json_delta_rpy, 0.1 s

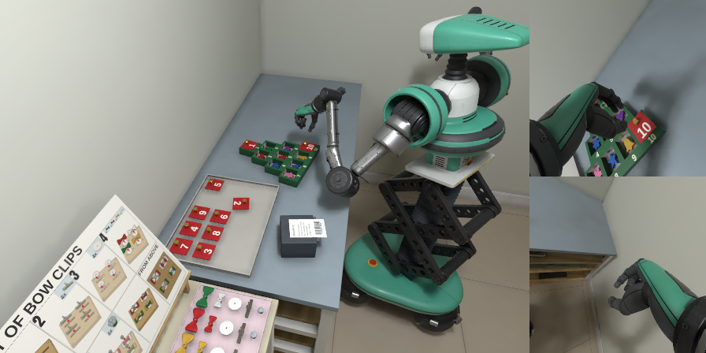R 364 -385 305, 0 0 -100, 100 -1 0, 10, tips 15 29 124, 15 65 126, 6 44 74, -10 40 66, -22 39 59. L 465 282 133, 5 -2 -100, -99 -15 -4, 24, tips 15 -28 125, 24 -66 125, 6 -67 125, -10 -41 66, -22 -40 59. Base. Camera -447 1177 928, 61 -46 -64, -60 -80 0

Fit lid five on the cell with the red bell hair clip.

{"left": {"position": {"x": 1.0, "y": 5.6, "z": -0.5}, "rotation": {"roll": 0.2, "pitch": 0.2, "yaw": 0.3}}}
